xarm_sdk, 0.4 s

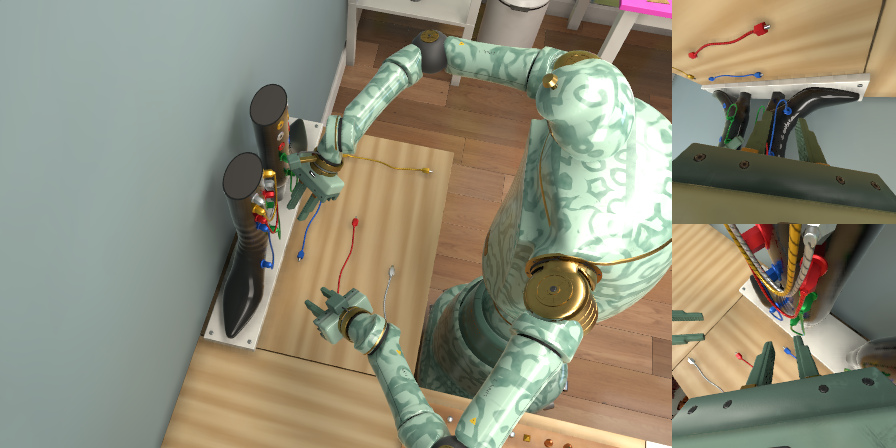R 574 35 195, 35 47 -81, 80 -60 -1, 27. L 485 209 141, 67 -48 -57, 58 82 0, 34. Base. Camera 348 730 1459, 9 -47 -88, -97 -22 2
right.set_servo_cartesian([573.6, 34.8, 194.6, -179.3, -36.1, 52.5])
right.set_gripper_position(211)
left.set_servo_cartesian([485.5, 208.6, 141.3, -179.7, 55.1, 145.0])
left.set_gripper_position(261)
base.move(0.0, 0.0, 0.0)

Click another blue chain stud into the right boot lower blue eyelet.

right.set_servo_cartesian([567.7, 40.9, 86.4, -179.9, -35.3, 74.6])
left.set_servo_cartesian([485.7, 208.7, 141.1, -179.7, 55.1, 145.0])
